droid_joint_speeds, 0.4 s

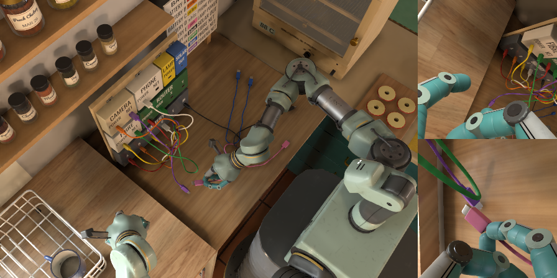R joints 80 25 -101 125 -159 71 41, 441 50 62, 38 49 -78, -47 -63 -62, 12, tips 0 28 99, 7 4 144, -6 3 144. L joints 140 76 -122 121 -106 72 1, 485 338 298, 58 -27 -77, 70 -32 64, 41, tips 0 -29 102, 24 -14 147, -25 -14 146. Torso joints 391. Base. Camera 148 435 1333, 27 -36 -89, -77 -64 2

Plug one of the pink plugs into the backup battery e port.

[0.25, 0.06, 0.03, 0.14, 0.01, 0.57, 0.43, 1.00, 0.000, 0.000, 0.000, 0.000, 0.000, 0.000, 0.000, 0.000, 0.000, 0.03, -0.02, 0.02, -0.02, 0.03, 0.04, -0.03, 0.71, 0.000, 0.000, 0.000, 0.000, 0.000, 0.000, 0.000, 0.000, 0.000, -0.017, 0.000, 0.000, 0.000]
